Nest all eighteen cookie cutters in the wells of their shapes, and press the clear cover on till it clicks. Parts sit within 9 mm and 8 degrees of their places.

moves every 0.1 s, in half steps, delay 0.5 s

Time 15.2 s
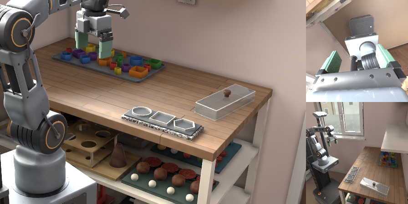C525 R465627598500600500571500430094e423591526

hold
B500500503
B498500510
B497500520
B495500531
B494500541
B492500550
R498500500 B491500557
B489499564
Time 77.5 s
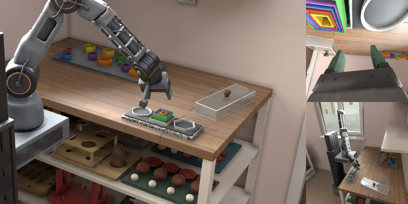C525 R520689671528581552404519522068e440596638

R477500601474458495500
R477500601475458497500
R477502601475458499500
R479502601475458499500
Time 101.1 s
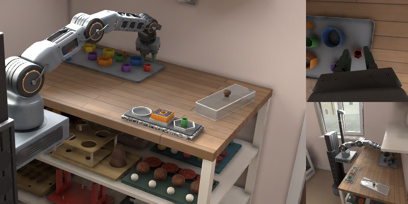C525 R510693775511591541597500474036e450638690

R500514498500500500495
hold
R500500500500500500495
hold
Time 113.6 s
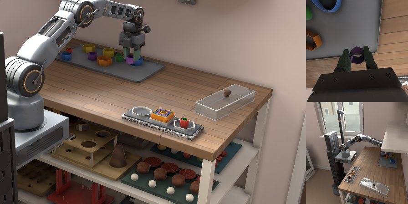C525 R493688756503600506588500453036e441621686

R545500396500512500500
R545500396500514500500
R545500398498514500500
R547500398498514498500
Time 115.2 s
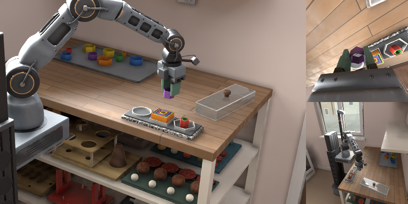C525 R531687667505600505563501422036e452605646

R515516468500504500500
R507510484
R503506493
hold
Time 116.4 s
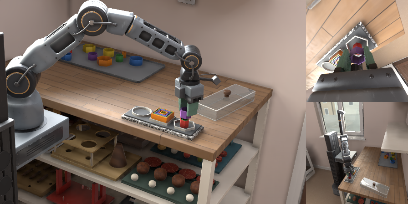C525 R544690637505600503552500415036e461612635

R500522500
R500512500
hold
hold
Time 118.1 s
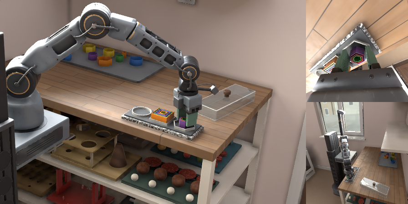C525 R543698637506600504553500415044e463615635

R435500578500486500500
R431500585502484500500
R429500585502484500500
R431500585500486500500
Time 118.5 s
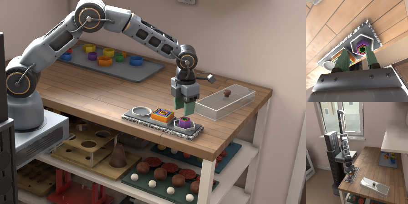C525 R540690642507600504555500417048e459610636

R431500585500486500500
R429500585502484500500
R429500585502484500500
R431498587502486500500
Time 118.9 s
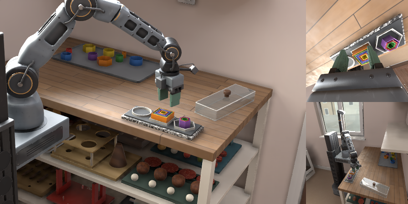C525 R526690659507600505563500423052e450603642

R431498587502486500500
R429500585502484502500
R429500585502484502500
R431500587500484500500
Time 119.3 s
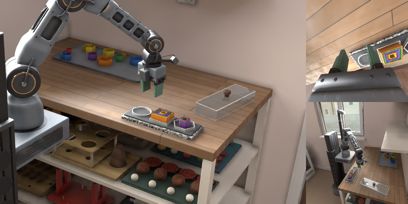C525 R511690677507600506572499430052e441598647

R431500587500484500500
R431500587502486500500
R431500587502486500500
R431498587502484500500
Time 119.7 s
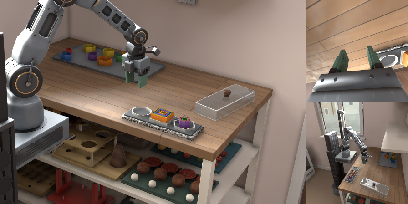C525 R496690696506600508579500439052e434596652

R431500585502484502500
R431500585502486502500
R429500587502486500500
R431500587502484500500
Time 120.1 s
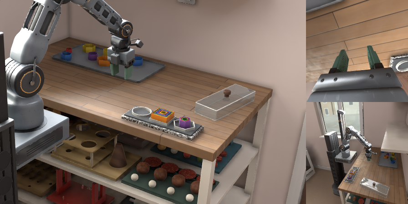C525 R481690714506599508585499448052e429595658

R431500587502484502500
R431500587502484502500
R429500587502484500500
R431500585502486500500
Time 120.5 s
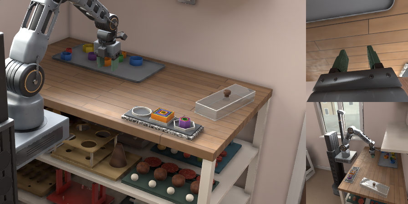C525 R466690733505599510590500457052e425597666

R431500585502486500500
R431502587502484500500
R429502587502484502500
R431500585502486502500
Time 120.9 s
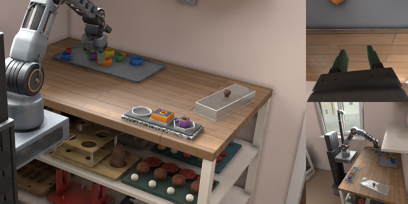C525 R451690751504599511595500468052e421601675

R431500585502486500500
R436504580502486500500
R444512570500488500500
R458518552500490502500
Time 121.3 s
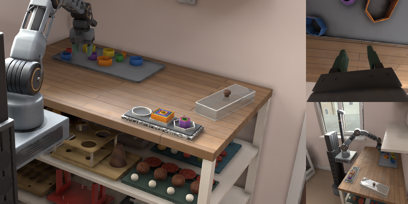C525 R436690770503599512598499479052e416608686

R473520535502494502500
R486514519502496500500
R494506510
hold
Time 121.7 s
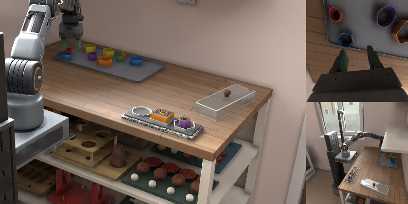C525 R422691787502599513599500489052e411621697

R500500500
hold
hold
R500512502
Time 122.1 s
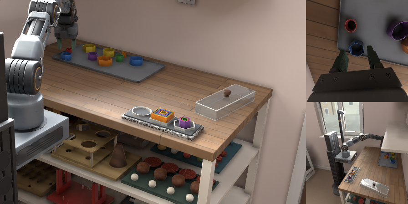C525 R417694794501599513600500494052e409631704

R501526504502502502500
R501538504
R500538500500500500495
R500528498
R500514500500500500495
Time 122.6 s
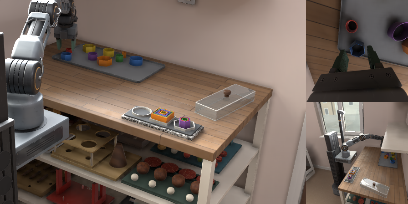C525 R416694794501599514600500494052e409631704

hold
R500502500500500500495
R500500500
R500500500500500500495
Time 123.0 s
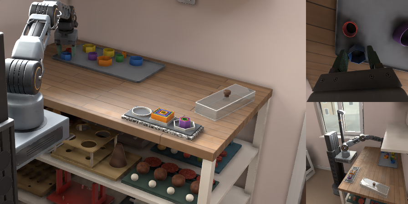C525 R416702795501599514600500493052e409634705

hold
R500500500500500500495
hold
hold
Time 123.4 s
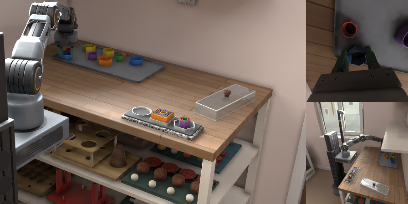C525 R416703795501599514600500493044e409635705

R500478500500500500504
R502458498
R508446490500502500500
R518450480500504500500
R532456460500508500500
R548462440500510500500
R562470427500512500500
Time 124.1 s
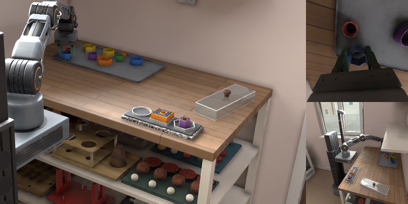C525 R416700795501599514600500493044e409634705

R566478420498514500500
R569488415498516500500
R571494413500516500500
R571498413500514500500
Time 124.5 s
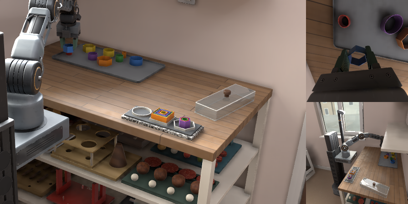C525 R421690789501599515599500489044e410625700

R571500413498514498500
R571500413498516498500
R571500413498516500500
R571500413500514500500
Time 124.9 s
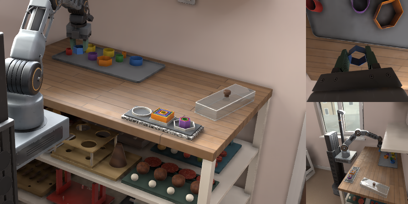C525 R436686771502599514598501479044e415610688

R571500415500514500500
R569500415498516500500
R571500415498516498500
R571500413500516498500
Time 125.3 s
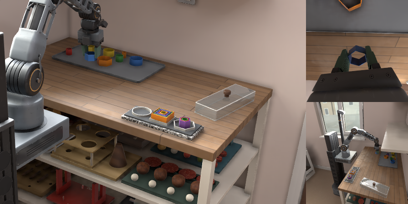C525 R451686752504599514595500468044e419602676

R571498413500516500500
R569498415500514500500
R571500415498514500500
R571500415498516498500
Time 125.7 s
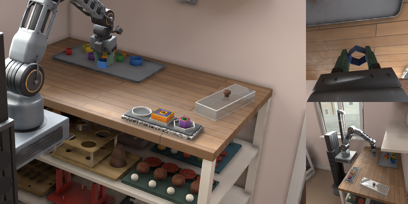C525 R466686734505599513591501458044e423597666

R571500415498516498500
R571500415500516500500
R571500415500514500500
R571500415500514498500
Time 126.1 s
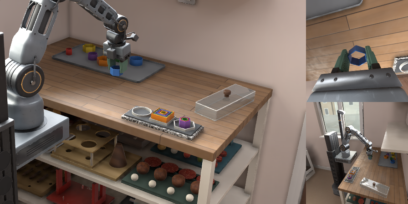C525 R481686715507599513585501448044e426594658

R571500415498516498500
R571500415498516500500
R571500415500514500500
R571500415500516498500
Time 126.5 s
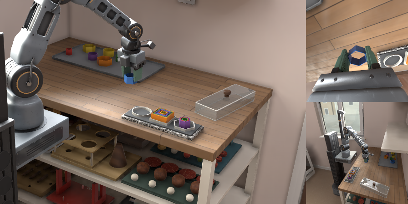C525 R496686697508599512579501438044e430594652

R571500415498516498500
R571500415498516500500
R571500415500514500500
R571502415500514498500
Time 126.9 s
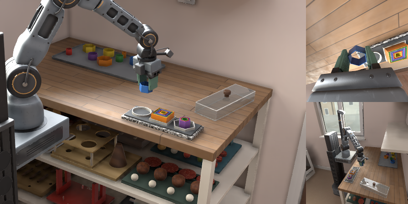C525 R511686678509599510571501430044e436596647

R570502417500516498500
R562504427500514500500
R550508440500510500500
R536514457498508498500
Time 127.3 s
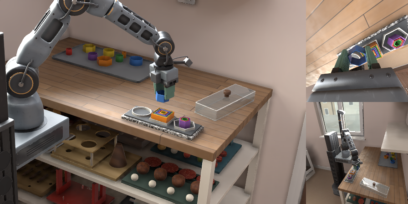C525 R526686659510599509563500422044e444599642

R521516473
R512512487500502500500
hold
R500502500
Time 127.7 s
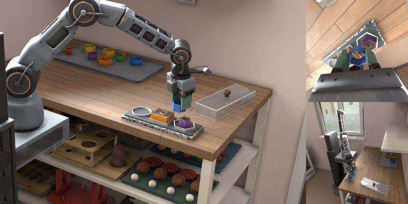C525 R539687643511599508555501416044e454606636

hold
R500500500
hold
hold
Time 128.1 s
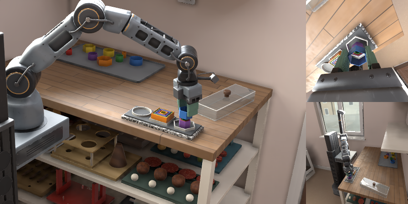C525 R544690637512599507552500415044e459610634

R498506500
R498514502500502498500
R498524502
R500530500500500500500
R500534500
R500532500
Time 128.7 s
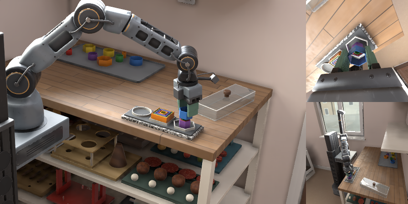C525 R544690637512599507552500415044e459610634

R500520500
R500510500
R500504500
hold
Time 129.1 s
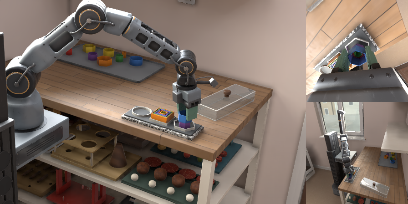C525 R543694638512599507552500414044e460611634

hold
R500502500500500500510
R500502500500500500508
hold
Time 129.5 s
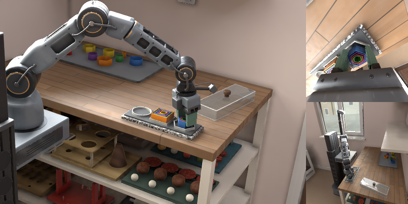C525 R544699637512599507552500415044e461613634

hold
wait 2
R500488500
R500468500
R497456507500496500508
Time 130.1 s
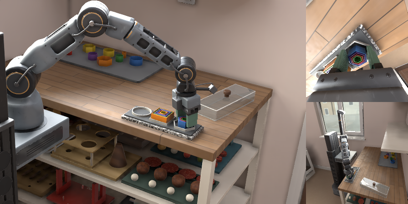C525 R544700637512599507552500414054e462613634

R491458516500492500500
R481470535502480498500
R467486556501468496500
R457496575503458493500
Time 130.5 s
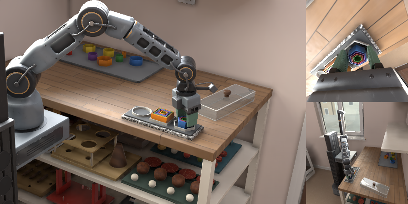C525 R544698637512599507552500415052e461613634

R450500591502450491500
R447500596504444489500
R446498598503444487500
R444498598503444487500
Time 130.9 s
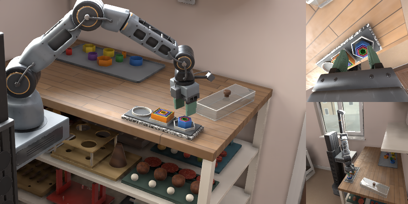C525 R541690643513599509561500420054e457609635

R444500598501444487500
R446500598501446485500
R446498598503446485500
R446498598502446483500
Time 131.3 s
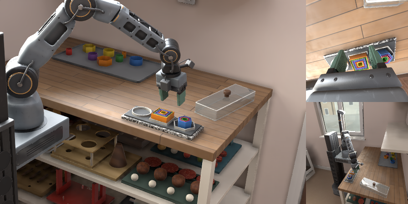C525 R530690662515598516586495448060e450603641

R446500598502446481500
R446500598500446482500
R446498598500446482500
R446498598502448479500
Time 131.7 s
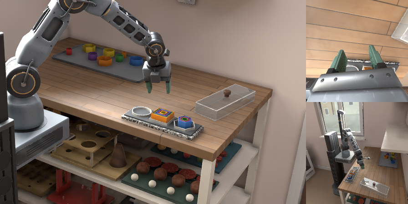C525 R519690683517596523598485486060e442599647

R444498598501448477500
R444498598499448478500
R446500600499448476500
R448500599501448475500
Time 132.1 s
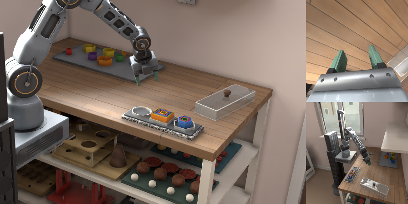C525 R507690704519593531593472525060e437597652

R446498598500450473500
R446498598498450472500
R446498600500450471500
R446500598500452471500
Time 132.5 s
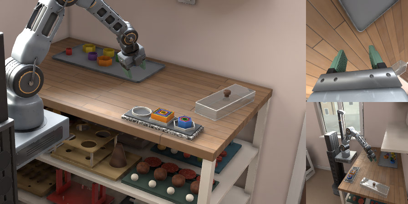C525 R495690726521590538571459558060e433597659

R446498598497452470500
R444498600497452468500
R444498600499454467500
R446498598499454467500
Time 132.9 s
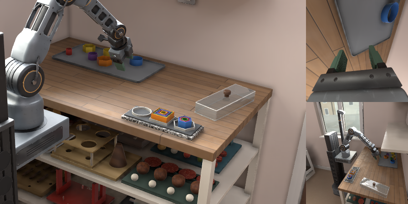C525 R484689747523586546535449579060e429599667

R446498598497454468500
R446500598497456466500
R446500598498456464500
R446498598498456464500
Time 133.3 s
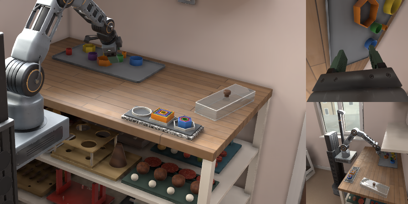C525 R472689768525581552493448585060e426604677

R446498598496458462500
R446500598496460462500
R446498598497460460500
R452502590498462462500
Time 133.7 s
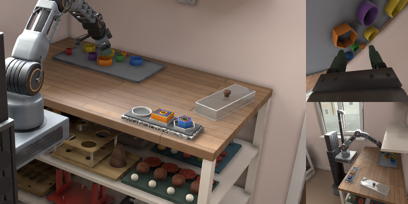C525 R460689789526577559453457577060e423612687

R460506578497468468500
R470512560497476476500
R482514541499486484500
R491514523500492490500
